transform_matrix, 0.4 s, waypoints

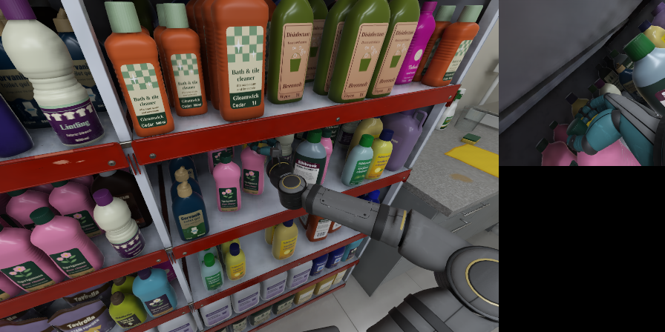R 567 42 1254, 73 68 3, 68 -73 -2, 25, tips 12 20 104, 20 57 105, 5 57 105. Base. Head -9 37. Camera 26 145 1573, 79 -13 -60, -16 -99 0
matrix: -0.009 0.683 0.730 0.567 -0.035 -0.730 0.683 0.042 0.999 -0.019 0.031 1.254; gripper: 0.025; thumb: 0.012 0.020 0.104; index: 0.020 0.057 0.105; middle: 0.005 0.057 0.105
base: 0.000 0.000 0.000
head: -0.158 0.640

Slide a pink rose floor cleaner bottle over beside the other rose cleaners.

matrix: -0.003 0.795 0.607 0.607 -0.034 -0.607 0.794 0.070 0.999 -0.018 0.029 1.253; gripper: 0.010; thumb: 0.017 0.037 0.100; index: 0.019 0.049 0.103; middle: 0.005 0.050 0.103
head: -0.158 0.639
